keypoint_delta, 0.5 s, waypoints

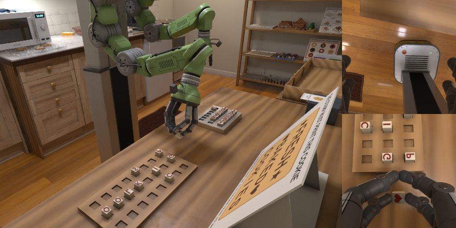R 11 402 669, -28 88 -38, -80 0 60, 0, tips 18 -6 146, 18 7 146, -18 15 146, -18 -17 147. L 158 359 1226, 0 100 0, -46 0 -89, 126, tips 18 74 147, 18 -74 147, -18 -74 147, -18 74 147. Base. Camera 486, -1 46 89, 100 2 0

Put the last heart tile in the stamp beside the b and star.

R599502612501500501501500501t500502499i500497498m500495498r500505498 L500500500501500501501500501 B500500500
